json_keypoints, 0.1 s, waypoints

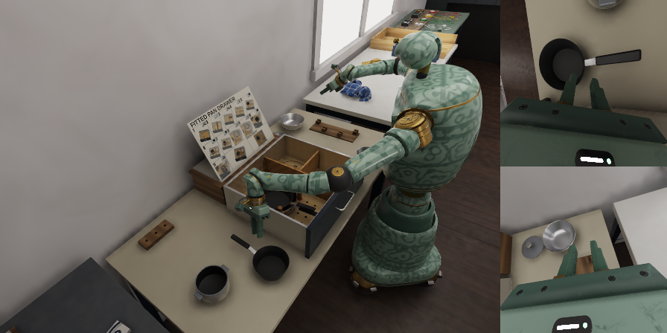R 551 -383 948, 70 -19 -69, -26 -97 0, 26. L 525 621 837, -15 38 -91, 84 -44 -32, 26. Base. Camera 158 1271 1768, 38 -68 -63, -90 -43 -8
{"right": {"points": [466.6, -360.0, 1030.4, 556.9, -360.9, 948.2, 545.0, -404.9, 948.3]}, "left": {"points": [543.3, 575.4, 946.8, 543.9, 611.1, 830.0, 505.7, 631.2, 844.8]}, "base": [0.0, 0.0, 0.000]}

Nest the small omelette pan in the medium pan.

{"right": {"points": [466.9, -360.3, 1030.2, 557.3, -361.2, 947.9, 545.4, -405.2, 948.0]}, "left": {"points": [541.5, 577.7, 939.7, 543.3, 612.7, 822.7, 504.8, 632.8, 837.0]}, "base": [0.0, -0.6, 0.000]}
